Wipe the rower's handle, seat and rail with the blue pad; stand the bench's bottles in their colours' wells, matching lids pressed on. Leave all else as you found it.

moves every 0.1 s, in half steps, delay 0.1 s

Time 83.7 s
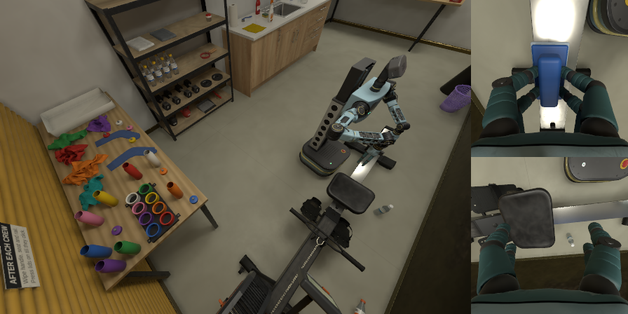C556 R729773424500600500578500563112t519434631i519566631m481566631r481434631e655718443 L859847516500600500429500571023t519520630i519480631m481480631r481519631e844766586

L499348524
L499346527
L499346527
L497346528
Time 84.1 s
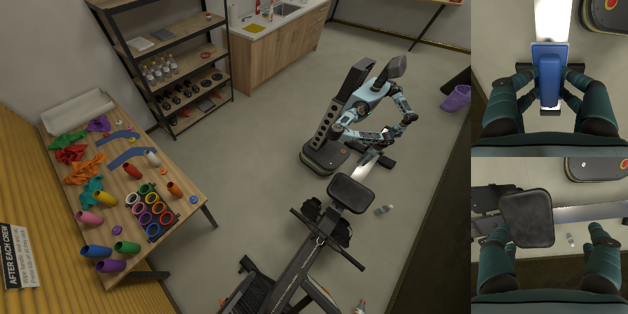C556 R729773424500600500578500563112t519434631i519566631m481566631r481434631e655718443 L859821520500600500429500571023t519520630i519480631m481480631r481519631e849754594

L499346527e530382529
L500346528
L500348528
L497356525e503310514
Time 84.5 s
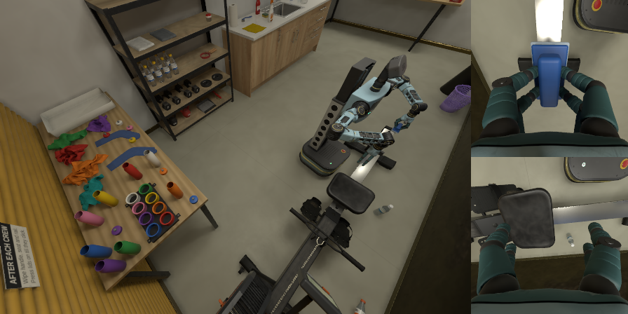C556 R729773424500600500578500563112t519434631i519566631m481566631r481434631e655718443 L859797524500600500429500571023t519520630i519480631m481480631r481519631e854736599

L496368524
L496392518
L497418517
L499448510
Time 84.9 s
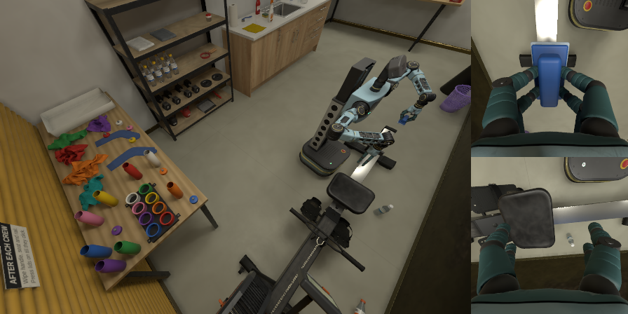C556 R729773424500600500578500563112t519434631i519566631m481566631r481434631e655718443 L859777527500600501430500571023t519520630i519480631m481480631r481519631e854709601

hold
hold
L500496503
hold
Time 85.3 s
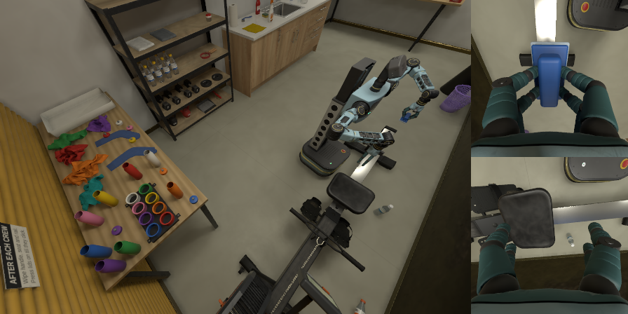C556 R729773424500600500578500563112t519434631i519566631m481566631r481434631e655718443 L859773528500600501430499571023t519520630i519480631m481480631r481519631e852703602

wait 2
R499496501 L499494501
R499488501e500488500 L499488501e501490499
R499478501e500478500 L499478501e501480499
R499468501e501466499 L499468501e501468499
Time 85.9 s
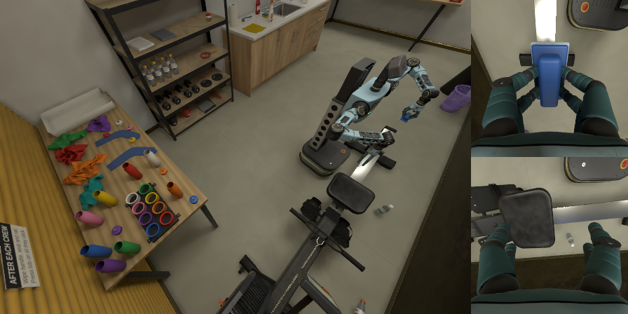C556 R729772424500600500578500563112t519434631i519566631m481566631r481434631e655718443 L859772528500600501430499571023t519520630i519480631m481480631r481519631e851703603

R499458501e501458499 L499458501e501460499
R499450501e501450499 L499448501e500450500
R499440501e501446499 L499440501e500444500
R499432501e501442499 L499430501e499440501
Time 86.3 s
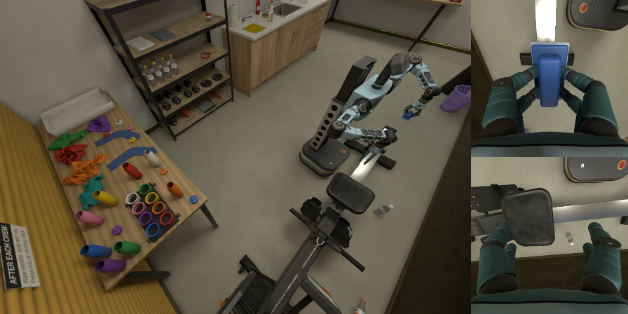C556 R729766424500600500578500563112t519434631i519566631m481566631r481434631e655712443 L859766528500600501430499571023t519520630i519480631m481480631r481519631e852697603

R499430501e501440499 L499430501e500438500
R499434501e501438499 L499432501e500438500
R499436501e501438499 L499436501e500438500
R499438501e501440499 L499438501e500440500
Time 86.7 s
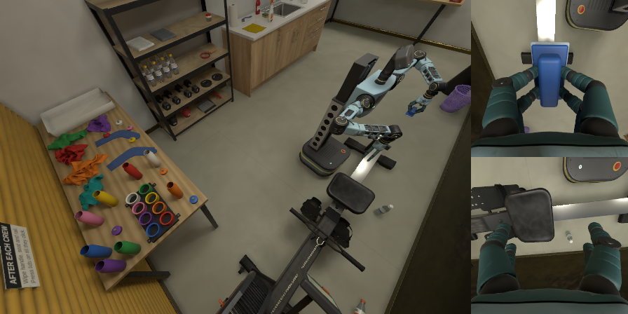C556 R729756424500600500578500563112t519434631i519566631m481566631r481434631e655702443 L859756528500600501430499571023t519520630i519480631m481480631r481519631e851687603

R499438501e501442499 L499438501e500440500
R499438501e501442499 L499438501e500440500
R499438501e501440499 L500438503e500440500
R499438501e501438499 L500438503e500440500
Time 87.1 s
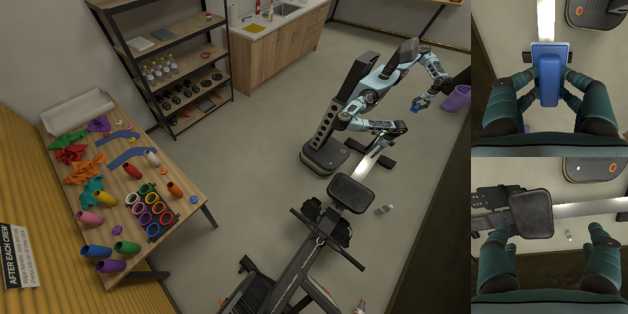C556 R729747424500600500578500563112t519434631i519566631m481566631r481434631e655693443 L859747528500600501430499571023t519520630i519480631m481480631r481519631e851678603

R499440501e501438499 L499440501e501440499
R499440501e501438499 L499438501e501440499
R499438501e501438499 L499438501i499541475r500458470e501440499
R499436501e501438499 L499436501e500438500
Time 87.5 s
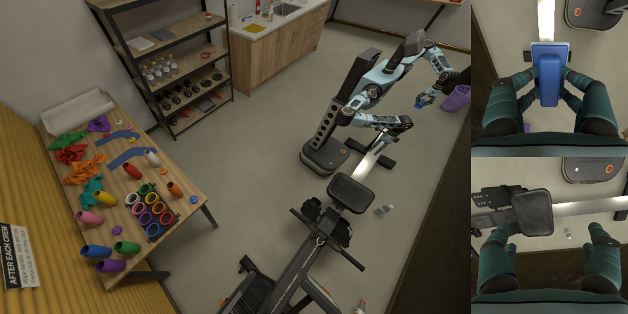C556 R729736424500600500578500563112t519434631i519566631m481566631r481434631e655683443 L859736528500600501430499571023t519520630i519480631m481480631r481519631e851668603

R499436501e501438499 L499436501e500438500
R499440501e501440499 L499438501e500440500
R499440501e501442499 L499438501e500442500
R499442501e500442500 L499442501e501444499
